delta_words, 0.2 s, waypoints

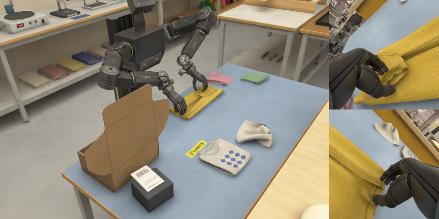R 51 854 1292, 10 99 -8, 76 -13 -64, 32, tips 13 17 104, 17 62 105, 3 61 105, -10 62 102, -23 64 91. L 176 849 1509, 5 100 -1, -93 5 35, 32, tips 13 -17 104, 17 -62 106, 3 -61 105, -11 -62 102, -23 -64 92. Base. Camera 882, -2 55 84, 100 4 0

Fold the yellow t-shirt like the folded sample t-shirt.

R left 5 up 14 away 3 tipaway 1 ccw 2 tipleft 2 open 1t500500500i500500500m500500500r500499500l500500500 L right 1 up 14 away 2 cw 3 tipleft 1t500500500i500499500m500500500r500500501l500500500 B500500500
